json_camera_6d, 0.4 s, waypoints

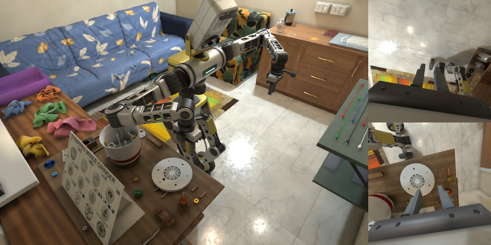R 15 109 899, 3 75 66, 73 43 -53, 41. L 514 -183 1261, 3 75 66, -68 50 -53, 23. Base. Camera 927, -3 -75 -67
{"right": {"position": [0.015, 0.109, 0.899], "rotation": [0.680, -0.504, 0.532, 0.732, 0.433, -0.526], "gripper": 0.041}, "left": {"position": [0.514, -0.183, 1.261], "rotation": [0.732, 0.434, -0.525, -0.680, 0.503, -0.533], "gripper": 0.023}, "base": [0.000, 0.000, 0.000]}

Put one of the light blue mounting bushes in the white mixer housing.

{"right": {"position": [0.013, 0.107, 0.900], "rotation": [0.685, -0.502, 0.528, 0.728, 0.439, -0.526], "gripper": 0.041}, "left": {"position": [0.512, -0.185, 1.262], "rotation": [0.732, 0.433, -0.525, -0.680, 0.504, -0.533], "gripper": 0.023}, "base": [-0.086, 0.000, 0.000]}
